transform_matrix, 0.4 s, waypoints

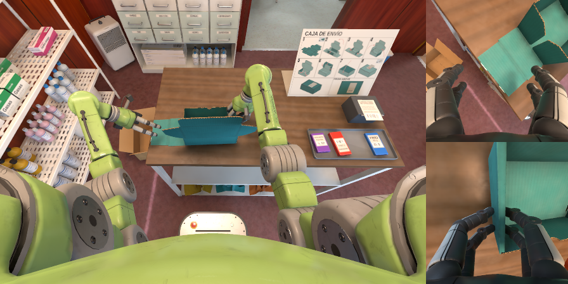R 566 -102 50, -1 21 -98, -4 98 21, 8, tips 18 -11 147, 18 13 148, -18 13 147, -18 -11 147. L 523 293 70, 26 -45 -85, -60 -77 23, 120, tips 19 68 147, 18 -67 147, -18 -67 147, -18 68 147. Base. Head 0 63. Camera 97 1 737, 45 0 -89, 0 -100 0
right matrix: -0.999 -0.036 -0.010 0.566 -0.037 0.977 0.209 -0.102 0.002 0.209 -0.978 0.050; gripper: 0.008; thumb: 0.018 -0.011 0.147; index: 0.018 0.013 0.148; middle: -0.018 0.013 0.147; ring: -0.018 -0.011 0.147
left matrix: 0.759 -0.597 0.260 0.523 -0.449 -0.769 -0.455 0.293 0.472 0.228 -0.852 0.070; gripper: 0.120; thumb: 0.019 0.068 0.147; index: 0.018 -0.067 0.147; middle: -0.018 -0.067 0.147; ring: -0.018 0.068 0.147
base: 0.000 0.000 0.000
head: 0.000 1.098

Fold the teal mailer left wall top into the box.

right matrix: -0.999 -0.035 -0.010 0.566 -0.037 0.977 0.209 -0.101 0.002 0.209 -0.978 0.050; gripper: 0.000; thumb: 0.018 0.014 0.133; index: 0.018 -0.024 0.125; middle: -0.018 -0.021 0.127; ring: -0.018 0.023 0.126
left matrix: 0.901 -0.379 0.210 0.522 -0.322 -0.910 -0.260 0.324 0.290 0.167 -0.942 0.072; gripper: 0.119; index: 0.018 -0.068 0.147; middle: -0.018 -0.068 0.147
